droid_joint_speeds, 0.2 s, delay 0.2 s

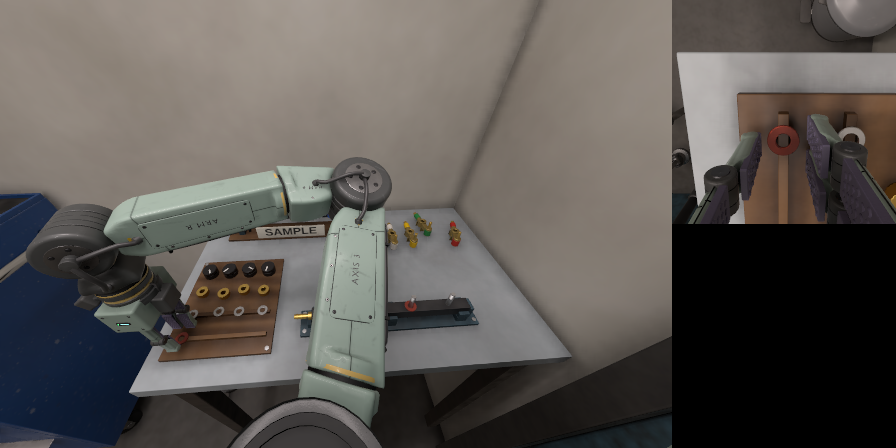R joints 33 108 -75 128 -67 90 21, 516 207 34, 0 0 -100, 97 -23 0, 32. Torso joints 586. Base. Camera 237 -25 468, 73 -23 -64, -30 -95 0

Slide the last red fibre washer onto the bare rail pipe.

[0.00, 0.00, -0.01, 0.01, -0.01, -0.01, 0.00, 0.74, 0.000, 0.000, 0.000, 0.00]
